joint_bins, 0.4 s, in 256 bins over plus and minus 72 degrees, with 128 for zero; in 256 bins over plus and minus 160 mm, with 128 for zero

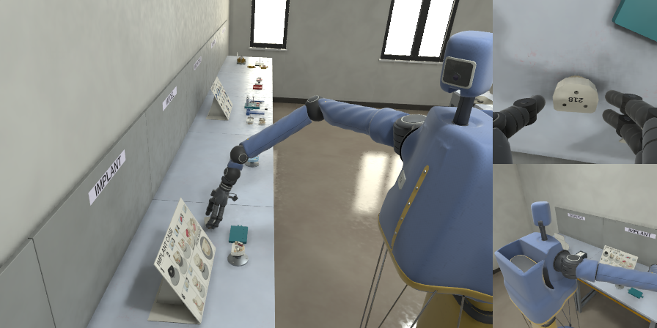R joints 78 63 -106 89 -39 -9 7, 835 -525 43, 39 11 -92, -28 96 0, 85, tips 0 -55 177, 15 53 178, -15 53 178. Torso joints 838. Base. Camera 607 1045 1139, 3 -89 -45, -100 -6 4

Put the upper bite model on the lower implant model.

127 127 127 127 130 128 128 142 128 128 128 128 128 128 128 128 128 128 128 128 128
